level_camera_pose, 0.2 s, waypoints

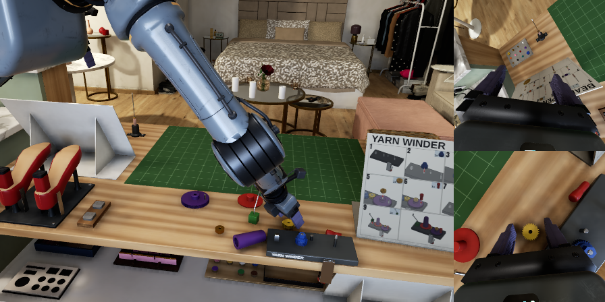R 200 632 882, 44 84 33, 60 0 -80, 60. L -497 251 1296, 0 83 56, 62 45 -65, 94. Base. Camera 661, 1 43 90, 100 -2 0
R550658471544584533560500420060 L376563574500583556562545435094 B500500500

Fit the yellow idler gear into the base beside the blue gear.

R550660471544584532559500420020
